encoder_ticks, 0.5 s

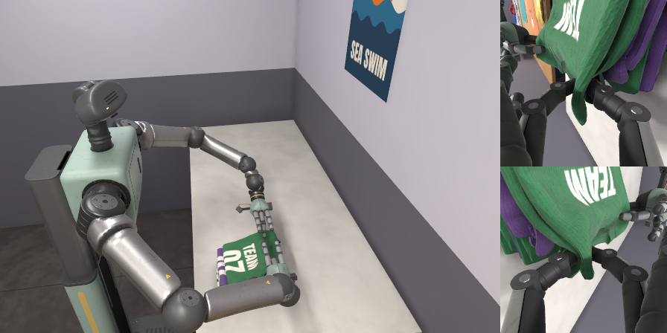R joints 67 54 -87 81 -42 42 35, 567 -169 943, 1 86 -50, 0 50 86, 5, tips 0 -14 144, 23 89 140, 0 9 145, -23 89 140. L joints 62 39 -81 85 -39 26 43, 568 4 940, 0 -87 -50, 1 50 -87, 4, tips 0 11 146, 23 -77 145, 0 -11 148, -23 -79 145. Torso joints 792. Base. Camera 365 -1031 1939, 12 83 -54, 99 -15 -1
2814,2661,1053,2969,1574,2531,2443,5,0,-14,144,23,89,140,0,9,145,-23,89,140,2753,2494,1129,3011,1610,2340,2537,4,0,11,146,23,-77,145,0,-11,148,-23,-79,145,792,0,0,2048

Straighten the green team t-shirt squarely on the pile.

2807,2642,1045,2937,1579,2539,2427,0,0,-6,141,23,90,140,0,-1,141,-23,89,140,2747,2481,1122,2982,1614,2350,2521,0,0,-2,140,23,-78,145,0,7,140,-23,-80,145,792,0,0,2048
